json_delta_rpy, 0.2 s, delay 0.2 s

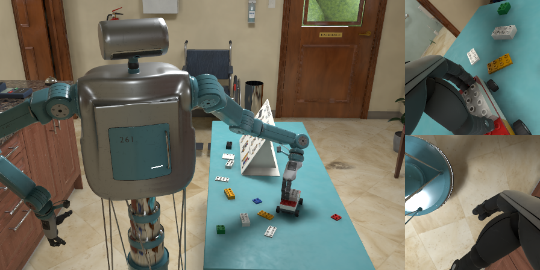R -4 -305 766, -73 41 -55, 45 -32 -83, 96, tips 15 -12 123, 21 106 124, 4 106 125. L -12 606 797, 1 0 -100, -83 56 -1, 57, tips 16 -11 124, 22 -82 125, 4 -83 125. Base. Camera 1345 -51 1707, -90 19 -40, 21 98 0

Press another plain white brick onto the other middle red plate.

{"left": {"position": {"x": 1.1, "y": 0.8, "z": 15.2}, "rotation": {"roll": -0.1, "pitch": -0.3, "yaw": -0.3}, "grip": 0.44}}
